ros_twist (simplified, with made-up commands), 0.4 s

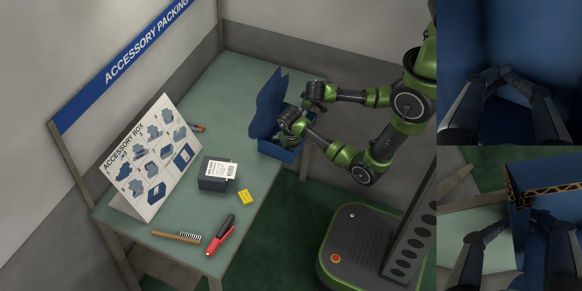R 496 -136 845, 30 7 -95, 6 99 9, 23, tips 0 -5 143, 12 36 147, -12 34 149. L 519 51 835, 49 -23 -84, -84 13 -53, 0, tips 0 -1 143, 12 -5 148, -12 -8 145. Base. Camera 114 1199 2259, 34 -55 -76, -88 -47 -5

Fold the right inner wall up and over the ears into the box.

right_twist: {linear: {x: -0.002, y: -0.011, z: 0.000}, angular: {x: 0.00, y: 0.00, z: 0.00}}
right_gripper: {position: 0.008}
right_thumb: {thumb_x: 0.000, thumb_y: -0.016, thumb_z: 0.010}
right_index: {index_x: 0.000, index_y: -0.003, index_z: -0.002}
right_middle: {middle_x: 0.000, middle_y: -0.004, middle_z: -0.008}
left_twist: {linear: {x: 0.000, y: 0.000, z: 0.000}, angular: {x: 0.00, y: 0.00, z: 0.00}}
left_gripper: {position: 0.000}
left_thumb: {thumb_x: 0.000, thumb_y: 0.000, thumb_z: 0.000}
left_index: {index_x: 0.000, index_y: 0.000, index_z: 0.000}
left_middle: {middle_x: 0.000, middle_y: 0.000, middle_z: 0.000}
cmd_vel: {linear: {x: 0.000, y: 0.000}, angular: {z: 0.000}}
